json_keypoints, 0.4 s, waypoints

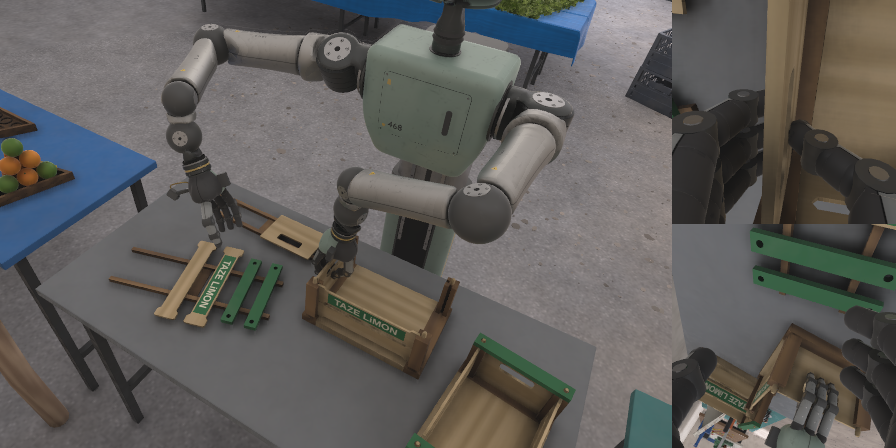R 457 -324 1010, 17 49 -85, -85 -37 -38, 85, tips 0 -56 146, 23 47 147, 0 47 147, -23 47 147. L 344 -89 896, 0 -15 -99, 3 99 -15, 0, tips 0 10 144, 23 -7 147, 0 -7 147, -23 -7 146. Base. Camera 1062 263 1827, -65 -32 -69, -49 87 6
{"right": {"points": [437.0, -382.9, 1112.0, 501.5, -303.9, 1029.7, 412.5, -343.2, 989.6], "thumb": [0.0, -55.9, 145.5], "index": [23.0, 47.1, 147.0], "middle": [0.0, 47.0, 146.9], "ring": [-23.0, 46.9, 146.9]}, "left": {"points": [344.0, -71.2, 1014.6, 344.5, -79.6, 894.5, 344.0, -99.4, 897.6], "thumb": [0.0, 10.1, 144.3], "index": [23.0, -7.5, 146.7], "middle": [0.0, -7.1, 146.7], "ring": [-23.0, -7.2, 146.3]}, "base": [0.0, 0.0, 0.000]}

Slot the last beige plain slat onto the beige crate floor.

{"right": {"points": [448.0, -398.1, 1100.5, 506.6, -355.1, 995.3, 419.2, -354.1, 984.0], "thumb": [0.0, -46.2, 145.6], "index": [23.0, 41.2, 147.0], "middle": [0.0, 41.0, 146.9], "ring": [-23.0, 40.3, 146.9]}, "left": {"points": [345.7, -70.2, 1000.6, 346.3, -78.6, 880.5, 345.7, -98.4, 883.6], "thumb": [0.0, -14.4, 129.4], "index": [23.0, 8.2, 138.9], "middle": [0.0, 10.0, 137.9], "ring": [-23.0, 7.1, 139.9]}, "base": [0.3, 0.7, 0.001]}
